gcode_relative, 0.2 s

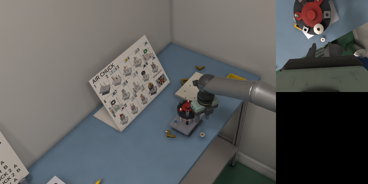R 536 139 127, 8 1 -100, -11 -99 -2, 41. Base. Camera -197 790 1256, 64 -31 -70, -51 -85 -9

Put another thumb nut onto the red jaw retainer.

G91 G1 X-3.6 Y0.1 Z-37.5 A-0.9 B0.0 C9.1 S40.6
